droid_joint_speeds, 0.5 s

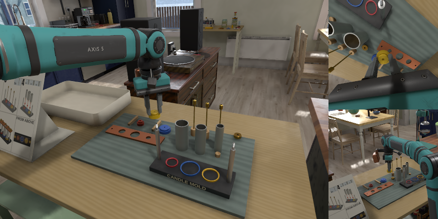R joints 21 7 91 0 82 -59, 685 -234 153, 1 0 -100, -62 78 0, 29. Camera 120 -495 489, 82 32 -48, 34 -94 -5

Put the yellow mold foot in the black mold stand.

[0.35, -0.01, 0.03, -0.01, -0.01, -0.76, 0.82]
